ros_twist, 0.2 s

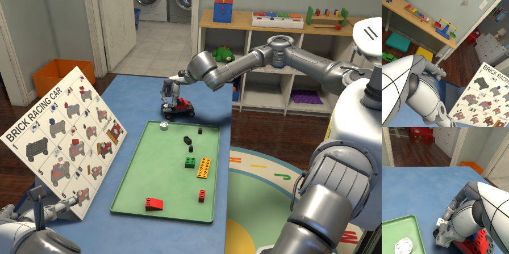R 733 -101 829, 11 32 -94, 95 -31 0, 2, tips 17 38 123, 19 63 125, 7 49 68, -11 47 60. L 537 579 996, 47 -79 -40, -77 -59 26, 104, tips 9 10 133, 25 -112 135, 6 -113 135, -11 -113 131. Camera 88 778 1459, 43 -71 -56, -85 -53 2

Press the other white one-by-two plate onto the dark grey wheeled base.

right_twist: {linear: {x: 0.075, y: -0.071, z: 0.021}, angular: {x: 0.02, y: -0.05, z: -0.69}}
right_gripper: {position: 0.000}
right_thumb: {thumb_x: 0.000, thumb_y: 0.000, thumb_z: 0.000}
right_index: {index_x: 0.000, index_y: 0.000, index_z: 0.000}
right_middle: {middle_x: 0.000, middle_y: 0.000, middle_z: 0.000}
right_ring: {ring_x: 0.000, ring_y: 0.000, ring_z: 0.000}
left_twist: {linear: {x: 0.000, y: 0.000, z: 0.000}, angular: {x: 0.00, y: 0.00, z: 0.00}}
left_gripper: {position: 0.104}
left_thumb: {thumb_x: 0.000, thumb_y: 0.000, thumb_z: 0.000}
left_index: {index_x: 0.000, index_y: 0.000, index_z: 0.000}
left_middle: {middle_x: 0.000, middle_y: 0.000, middle_z: 0.000}
left_ring: {ring_x: 0.000, ring_y: 0.000, ring_z: 0.000}
